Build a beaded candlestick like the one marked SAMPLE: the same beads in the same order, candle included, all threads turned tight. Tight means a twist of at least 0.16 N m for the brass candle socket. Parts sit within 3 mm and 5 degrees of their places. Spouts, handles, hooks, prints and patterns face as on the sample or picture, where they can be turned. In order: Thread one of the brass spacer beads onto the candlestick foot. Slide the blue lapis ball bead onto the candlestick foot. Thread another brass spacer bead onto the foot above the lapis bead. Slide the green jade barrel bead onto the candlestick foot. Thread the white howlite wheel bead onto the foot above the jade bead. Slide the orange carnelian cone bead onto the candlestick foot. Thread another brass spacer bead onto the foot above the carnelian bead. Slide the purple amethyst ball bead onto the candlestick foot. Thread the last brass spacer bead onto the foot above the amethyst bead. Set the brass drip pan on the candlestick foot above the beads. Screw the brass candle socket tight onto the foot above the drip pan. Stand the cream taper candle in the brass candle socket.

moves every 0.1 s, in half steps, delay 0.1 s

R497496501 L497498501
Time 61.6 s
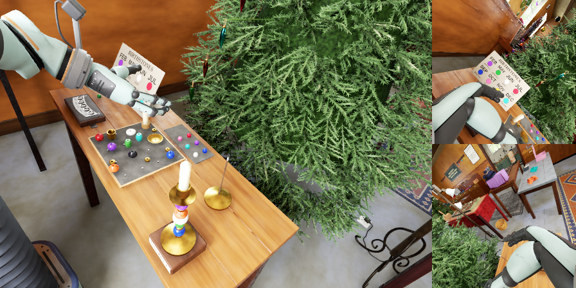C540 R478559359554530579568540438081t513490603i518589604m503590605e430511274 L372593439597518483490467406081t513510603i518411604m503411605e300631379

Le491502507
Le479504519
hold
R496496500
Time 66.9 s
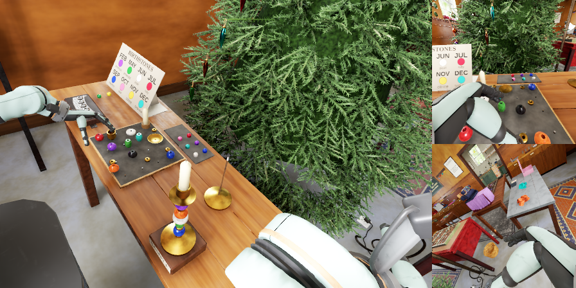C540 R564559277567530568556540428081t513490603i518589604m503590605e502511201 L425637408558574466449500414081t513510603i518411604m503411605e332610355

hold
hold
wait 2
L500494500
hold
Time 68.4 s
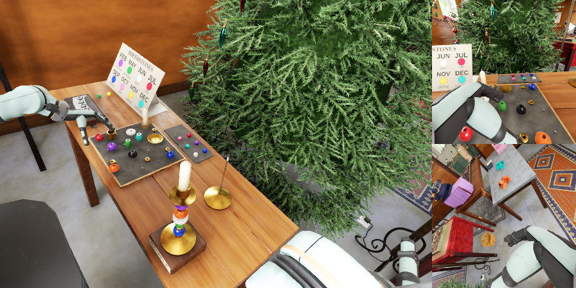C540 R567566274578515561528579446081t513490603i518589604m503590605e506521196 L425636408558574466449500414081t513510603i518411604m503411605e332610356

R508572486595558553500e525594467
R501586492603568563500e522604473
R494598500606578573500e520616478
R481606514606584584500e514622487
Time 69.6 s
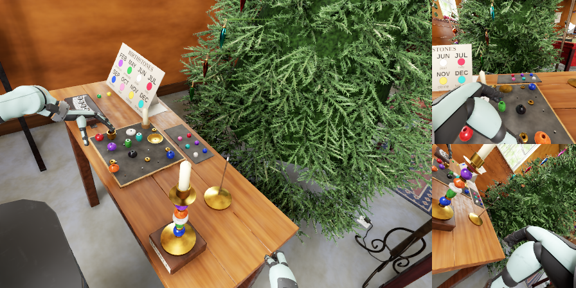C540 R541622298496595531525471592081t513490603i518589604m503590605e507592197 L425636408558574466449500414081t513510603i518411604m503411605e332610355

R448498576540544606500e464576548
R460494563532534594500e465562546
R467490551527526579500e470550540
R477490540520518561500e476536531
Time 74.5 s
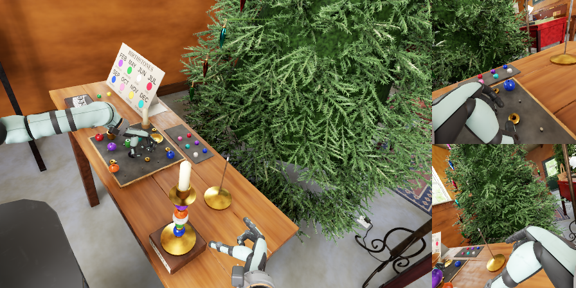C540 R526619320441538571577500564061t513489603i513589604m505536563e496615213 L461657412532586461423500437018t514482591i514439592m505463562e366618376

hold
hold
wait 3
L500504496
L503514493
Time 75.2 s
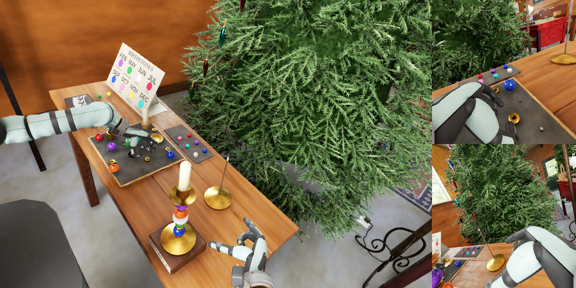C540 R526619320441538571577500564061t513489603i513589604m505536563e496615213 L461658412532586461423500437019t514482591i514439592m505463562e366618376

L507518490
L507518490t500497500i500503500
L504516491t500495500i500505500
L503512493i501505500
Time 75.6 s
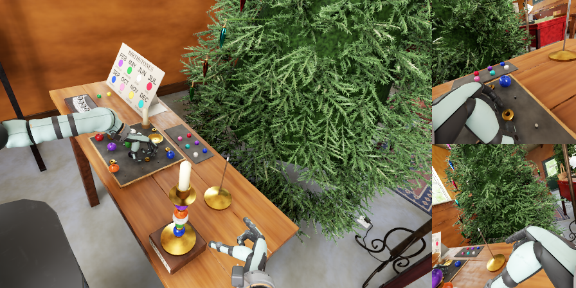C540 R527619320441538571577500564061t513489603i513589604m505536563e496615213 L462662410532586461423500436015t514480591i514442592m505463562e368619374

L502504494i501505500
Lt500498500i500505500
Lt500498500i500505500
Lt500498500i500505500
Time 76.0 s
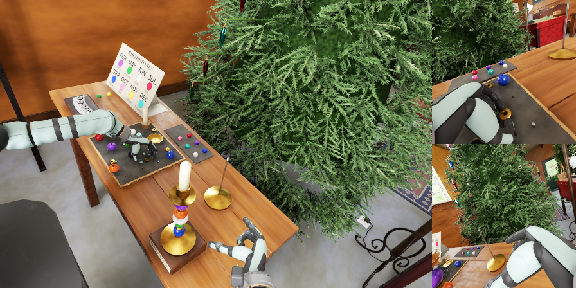C540 R526619320441538571577500564061t513489603i513589604m505536563e496615213 L463663410532586461423500436010t514477590i515447592m505463562e368620374

Lt500501500i500501500
Lt500498499i501502498m500500499
Lt500496499i501503498m500500497
hold
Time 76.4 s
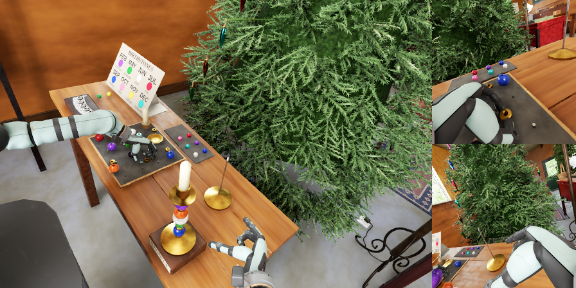C540 R526619320441538571577500564061t513489603i513589604m505536563e496615213 L463663410532586461423500436009t515477590i515448591m505463562e368620374

Lt500496499i501505499m500500497
L498490499m500500497
L501478498
L512462492t500498499i500503499m500500497
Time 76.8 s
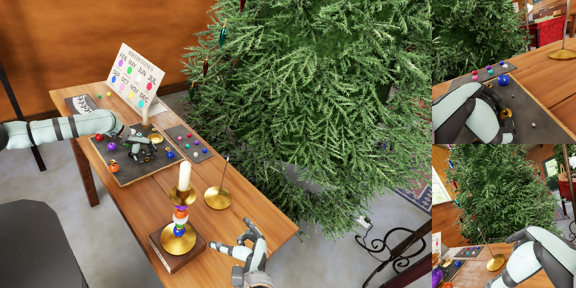C540 R527619321441538571577500564061t513489603i513589604m505536563e496615213 L463661410532586461423500437007t515476590i516449592m505463557e368619374

L523448486498498499500t500499499e512500503
L543444475500496500500m500500499
L562444466500494500500
R499498497 L572444463500494500500i500502499m500500501
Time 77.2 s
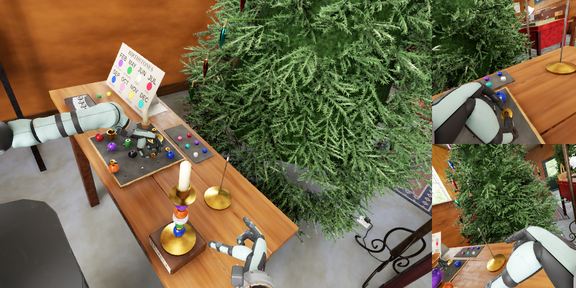C540 R526618320441538571577500564061t513489603i513589604m505536563e496615213 L472650405533586461425500434007t515476590i515449592m505463556e374620375

L575444462501494498500
L573444461501494498500
L573444461500494500500t499498499i500503499
L573444461500494500500t499499499i500502499
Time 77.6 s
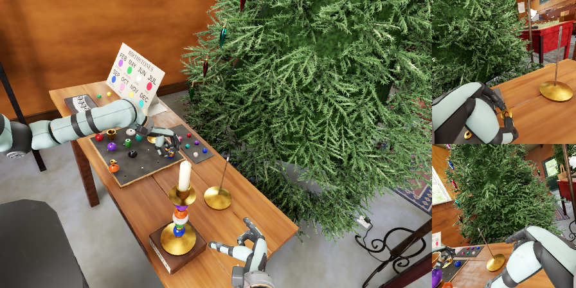C540 R527619320441538571577500564061t513489603i513589604m505536563e496615213 L489638397535586463428500431007t515476590i515449592m505463556e388620376

L573442461501494498500
L571444461500494500500
L573444461500494500500
L573444461499494497500
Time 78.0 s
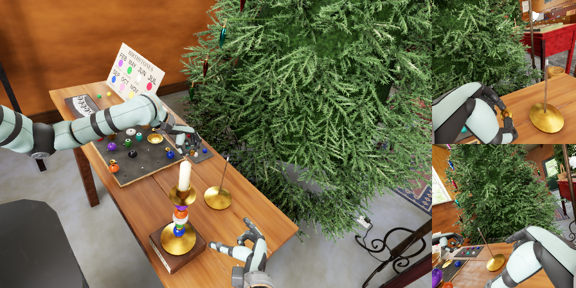C540 R527619320441538571577500564061t513489603i513589604m505536563e496615213 L504628390537586465431500428007t514475590i515449592m505463556e401618375

L570444462501494498500e575470493
L562450467500494500500e563462505
L548460473500494500500e548460516
L532472481e532470516
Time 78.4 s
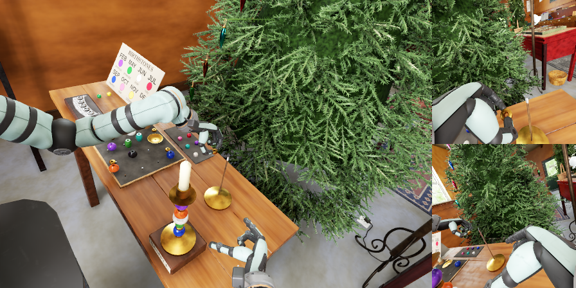C540 R527619320441538571577500564061t513489603i513589604m505536563e496615212 L520616381538586466434500424007t514475590i515449592m505463556e419609375

L517482490t500498499i500503498e519480512
L506488496t500499500e508488506
Li500503499e502496501
hold
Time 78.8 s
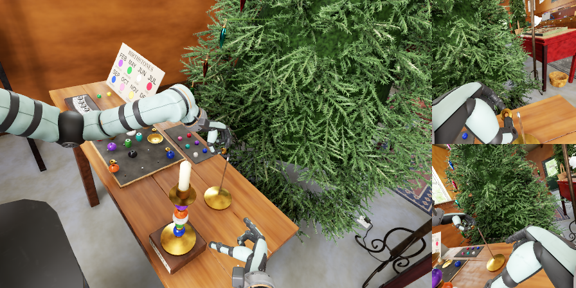C540 R527619320441538571577500564061t513489603i513589604m505536563e496615212 L523614380539586467435500424007t515476591i515449591m505463556e422606376

Lt500499499
hold
hold
hold
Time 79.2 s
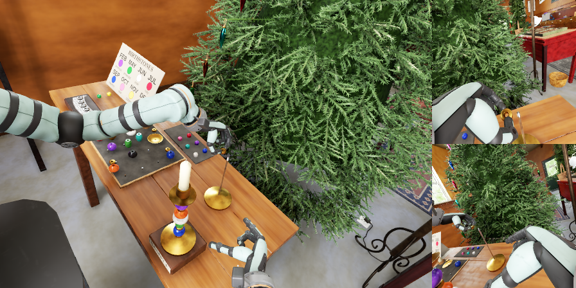C540 R527619320441538571577500564061t513489603i513589604m505536563e496615212 L523614380539586467435500424007t515476591i515449592m505463556e422607376

L495498502
hold
hold
hold
L502496496499498502500
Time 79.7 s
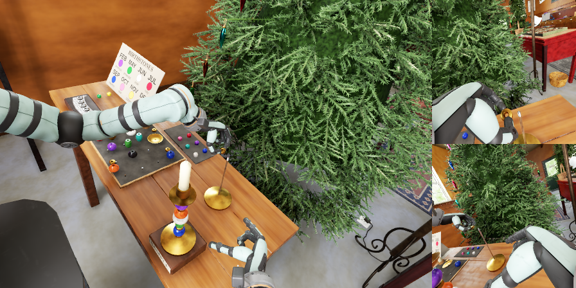C540 R527619320441538571577500564061t513489603i513589604m505536563e496615212 L523614380539586467435500424007t515476591i515449592m505463556e421607376

L508496492498498506500
L514496488497500512500e527478503
L517496485496500514500e532468507
L514496488497500512500e526472506
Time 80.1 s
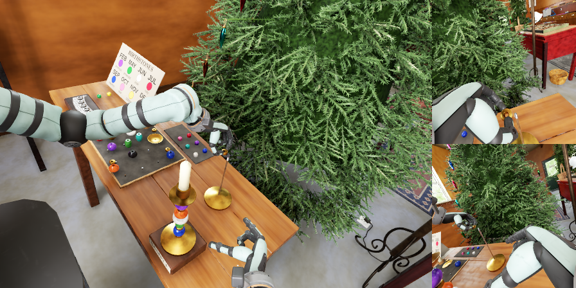C540 R527619320441538571577500564061t513489603i513589604m505536563e496615212 L525614378534588465435495424007t515476591i515449592m505463556e426603377

L508494492497500507500e517478505
L502498496e507490503
L498500499e502496501
L496504500
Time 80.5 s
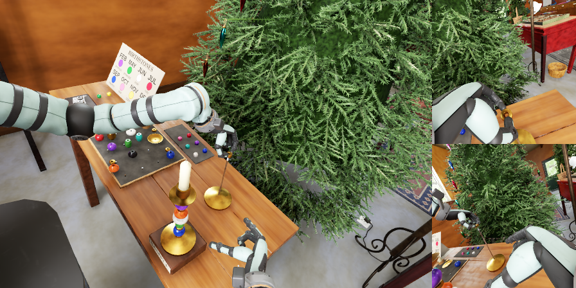C540 R527619320441538571577500564061t513489603i513589604m505536563e496615212 L527615377529588464436490424007t515476591i515449592m505463556e429600377

L496504500
L498504499
L498504499
L497504501
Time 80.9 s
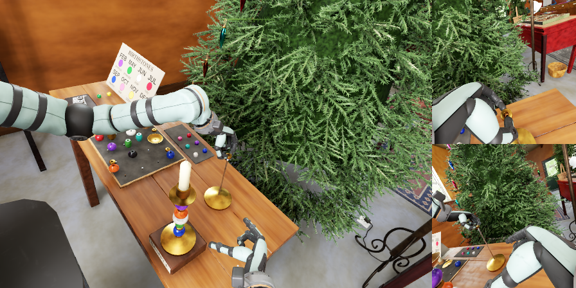C540 R527619320441538571577500564061t513489603i513589604m505536563e496615212 L527616377530588464436490424007t515476591i515449592m505463556e428600377

L496504500
hold
hold
L498498499
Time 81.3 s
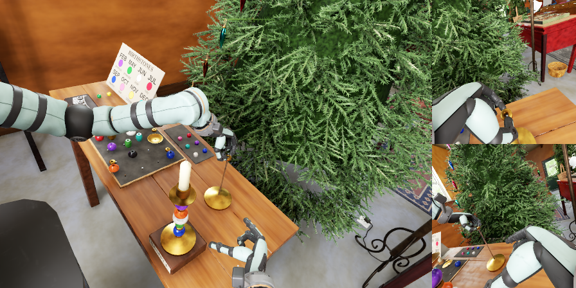C540 R527619320441538571577500564061t513489603i513589604m505536563e496615212 L527617377530588464436490424007t515475590i515449592m505463556e428601377

hold
hold
L496506500
L496518500
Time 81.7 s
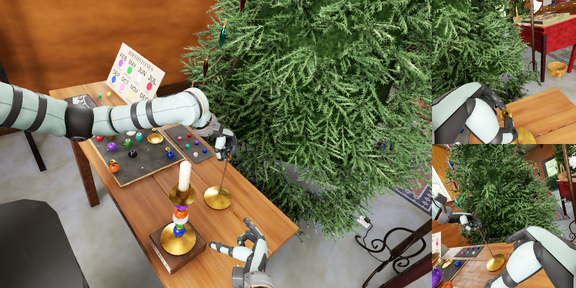C540 R527619320441538571577500564061t513489603i513589604m505536563e496615212 L527618377530588464436490424007t515475590i515449592m505463556e428601377

L497538501
L498556499
L496568498
L496574498e489512500
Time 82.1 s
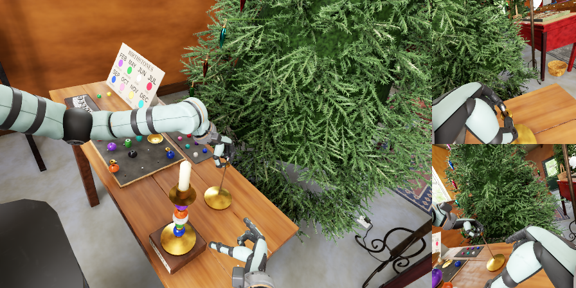C540 R527619320441538571577500564061t513489603i513589604m505536563e496615212 L527628377529588464436490424007t515475590i515449592m505463556e426604375

L496578500e491504507
L496578500t500498499i501504498e494506500
L496576500m500500499
L496570498t500497499i501505498
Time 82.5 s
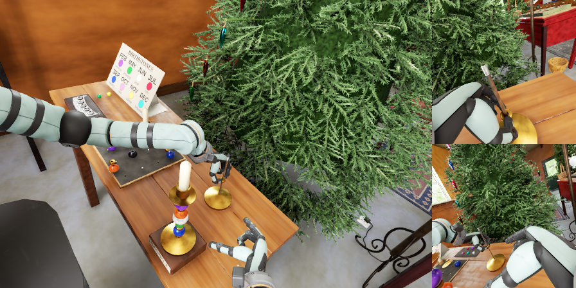C540 R527619320441538571577500564061t513489603i513589604m505536563e496615212 L527646377529588464436490424007t515475590i515449592m505463556e424606374

L496554498m500500498
L496538500t500498499i501504498
L496522500t500499500i500501500m500500501
L498510499t500501500i500499500
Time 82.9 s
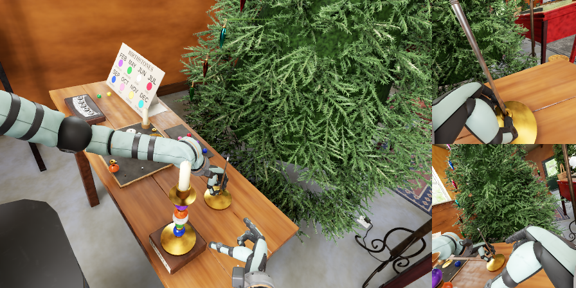C540 R527619320441538571577500564061t513489603i513589604m505536563e496615212 L527657377529588464436490424007t515475590i515449592m505463555e425608372

L498504499t500502500i500498500m500500501
L496498500t500500499i500500499
L491492505501500498500t500501500i500499500
L485486511502500494500t499504500i499497500
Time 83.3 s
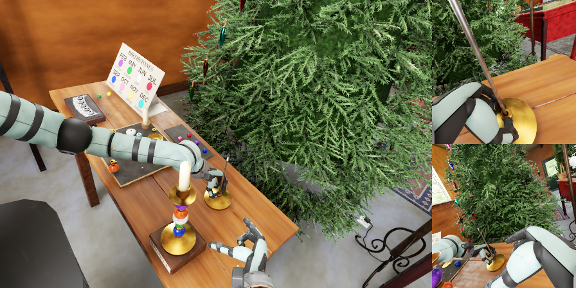C540 R527619320441538571577500564061t513489603i513589604m505536563e496615212 L527658377530588464436490424008t515476590i515447592m505463556e424608372

L475478518503500488500t499509501i499489500m500500502
L468474524504500484500t497512501i498486500m500500504
L472478521504500486500t499508500m500500505
L479484513501500492500m500500504
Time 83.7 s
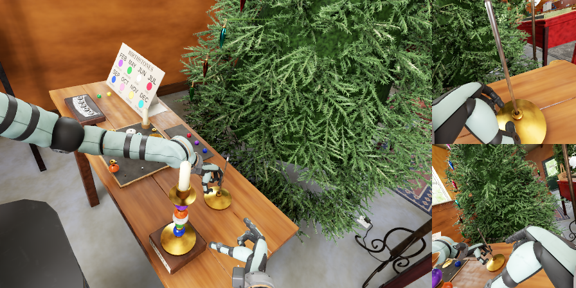C540 R527619320441538571577500564061t513489603i513589604m505536563e496615212 L522654381537587466435498424024t513486591i514436592m505463559e415611376

L489490506
hold
Lm500500501
hold
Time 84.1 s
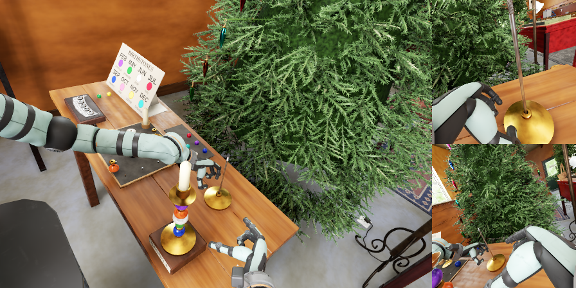C540 R527619320441538571577500564061t513489603i513589604m505536563e496615212 L520653382539586467435500424028t513488590i513433592m505463562e413612376

hold
Lt500502503i499498504
Lt502507509i499491510
Lt502514513i500484512
Lt498519509i501483507
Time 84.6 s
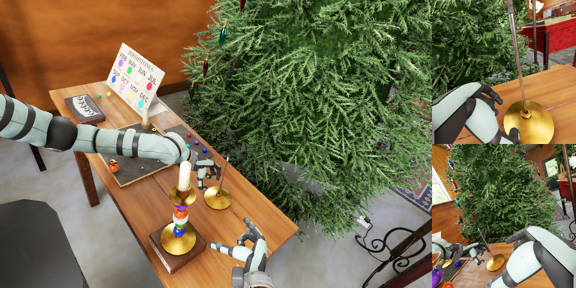C540 R527619320441538571577500564061t513489603i513589604m505536563e496615212 L520653382539586466435500424041t515495600i512422602m505463562e413612376

Lt498515504
Lt499507500i501496499
Lt500503500
hold
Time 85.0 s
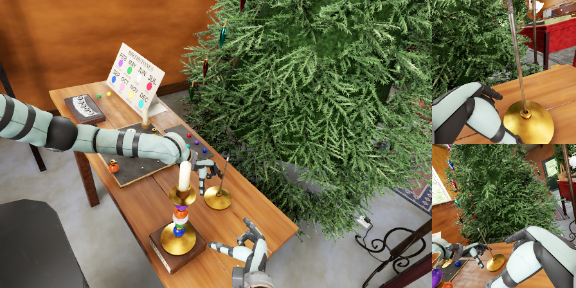C540 R527619320441538571577500564061t513489603i513589604m505536563e496615212 L521653382539586466435500424059t513510603i513413605m505463562e413612376

L496496500t500497501i500502501
L491492507t500491501i500507500
L480488516t500485501i500512500
L463486530499500497500t500487500i500511499e465496526
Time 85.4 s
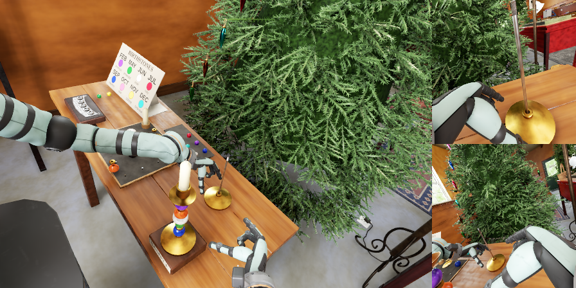C540 R527619320441538571577500564061t513489603i513589604m505536563e496615212 L519652384539586467435500424046t513501605i513422606m505463562e411612378

L446484545t500489500i500510500e448494536
L431492560496500494500t500495500e433494539
L423500569492500492500i500502500
L419504572492500492500t500494500i500505500m500500499
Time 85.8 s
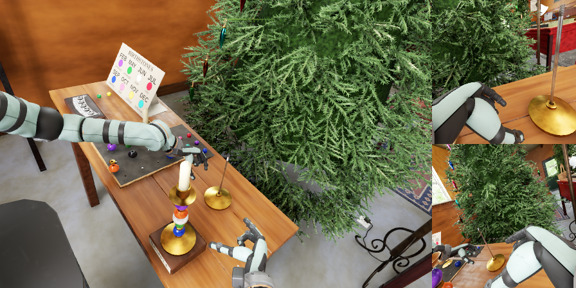C540 R526619320441538571577500564061t513489603i513589604m505536563e496615212 L505651396542583464435500424032t513492605i513431605m505463562e397610386

L419504572493500491500t500497500i500501500m500501500
L419502572491500490500t500497500i500505500m500500499
L420504570492500492500t500501500i500499500m500500501
L430504564494500493500t500501500
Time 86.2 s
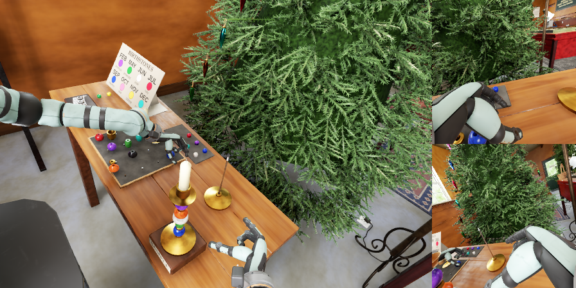C540 R526619320441538571577500564061t513489603i513589604m505536563e496615212 L488652412548578460435500424027t513488605i513435605m505464562e381605393

L441502553494500493500
L458500537495500496500
L473500523497500497500
L487498510
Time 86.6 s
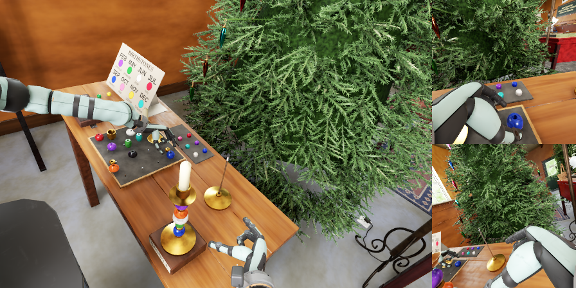C540 R526619320441538571577500564061t513489603i513589604m505536563e496615213 L478653421551575457436500424029t513489605i513433605m505463563e375599397

hold
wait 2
L499498497
hold
L502504494
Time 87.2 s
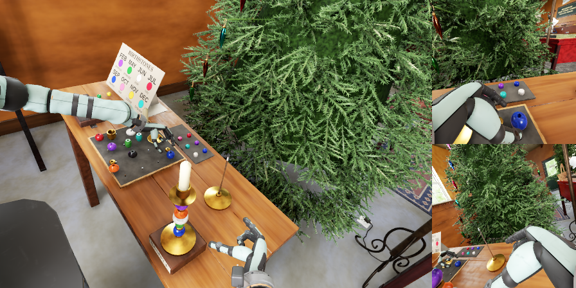C540 R526619320441538571577500564061t513489603i513589604m505536563e496615213 L478653421551575457435500424029t513489605i513433605m505463563e375599397

L507510490
L512514488
L513516486t500497500i500503500
L512514488t500495500i500505500
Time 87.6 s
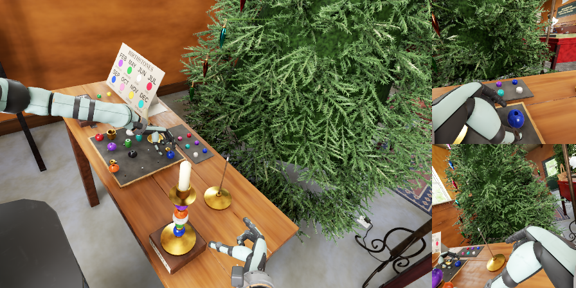C540 R526619320441538571577500564061t513489603i513589604m505536563e496615213 L480656419551575457435500424029t513489605i513433605m505463563e377602395

L508510492t500495500
L502504494t500495500i500505500
Lt500495500i500505500
Lt500495500i500505500
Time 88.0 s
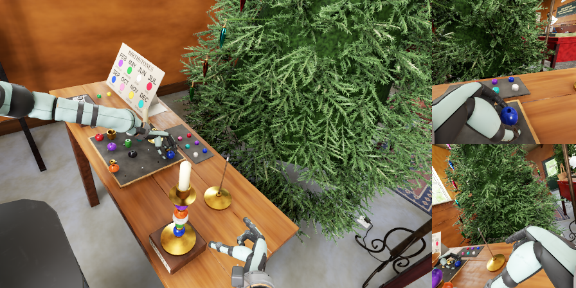C540 R526619320441538571577500564061t513489603i513589604m505536563e496615213 L482658418551575457435500424020t513484605i513439605m505463563e378603394

Lt500495500i500505500
Lt499498500i499503500
Lt500496499i500504499m500500499
Lt500492498i501508498m500500497
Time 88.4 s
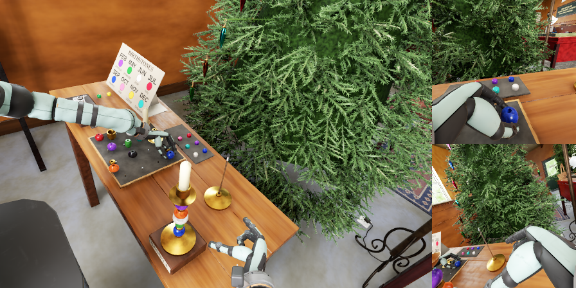C540 R526619320441538571577500564061t513489603i513589604m505536563e496615213 L481658418551575457435500424016t513481605i513442606m505463563e378603394

Lt501492498
Lt501491498i501509498m500500497
Lm500500497
L499496497
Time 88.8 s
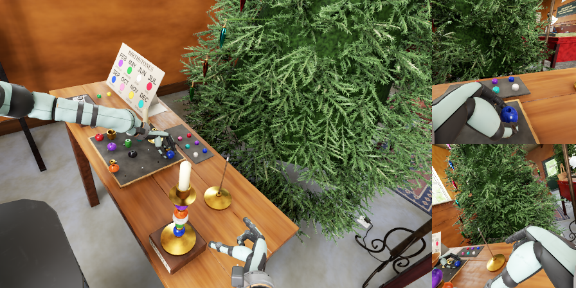C540 R526619320441538571577500564061t513489603i513589604m505536563e496615213 L481658418551575457435500424014t513479604i513443605m505463559e378603394

L500496496m500500497
hold
hold
Lm500500498
hold
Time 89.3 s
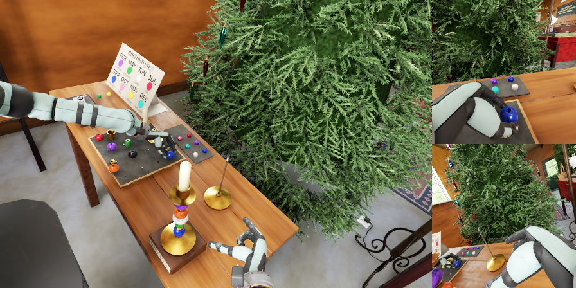C540 R526619320441538571577500564061t513489603i513589604m505536563e496615213 L482658417551575457435500424014t513479604i513443605m505463555e378603394

L500492500
L498482499m500499498
L502468494
L513452486
L527442472
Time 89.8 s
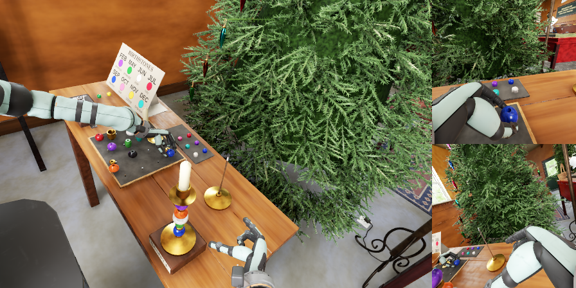C540 R526619320441538571577500564061t513489603i513589604m505536563e496615213 L482653417551575457436500424014t513479604i513443605m505462553e377602395

L542438457
L552436448
L556436445
L558436446
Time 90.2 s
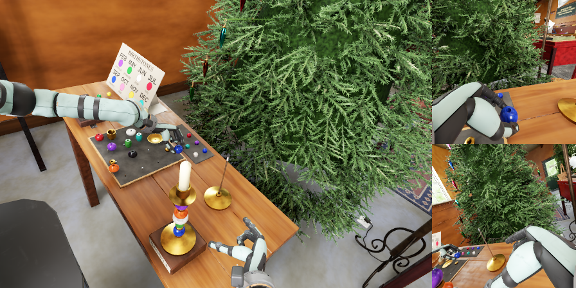C540 R526619320441538571577500564061t513489603i513589604m505536563e496615213 L492640408551575457436500423014t513479604i513443605m505462553e383603395

L556436445500502500500
L556436445
L556434445
L556434445
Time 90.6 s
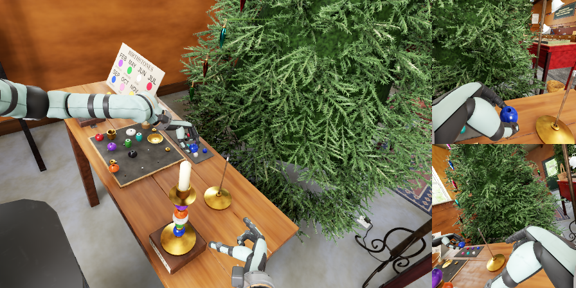C540 R526619320441538571577500564061t513489603i513589604m505536563e496615213 L505627396550575457435500424014t513479604i513443605m505462553e395602394

L553436446
L549442451
L542448457
L532460466
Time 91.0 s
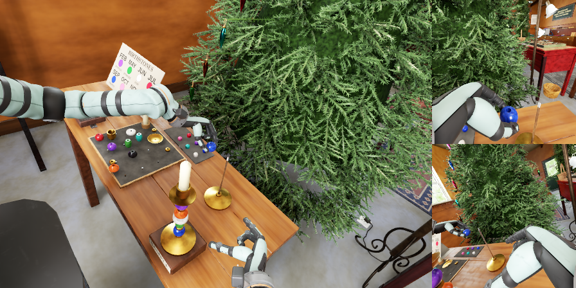C540 R527619320441538571577500564061t513489603i513589604m505536563e496615212 L517614385550575457435500424014t513479604i513443605m505462553e408599392

L520474478
L508486491
L502492496
hold
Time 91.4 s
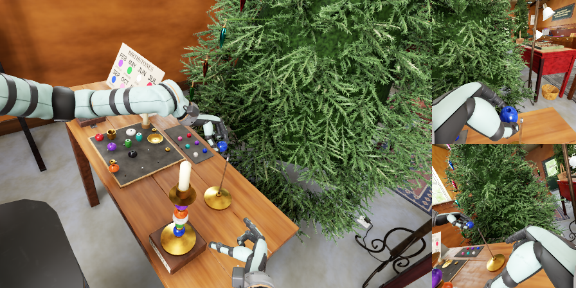C540 R527619320441538571577500564061t513489603i513589604m505536563e496615212 L521610381550575457435500424014t513479604i513443605m505462553e412598391

hold
hold
hold
L496498500
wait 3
L502498496
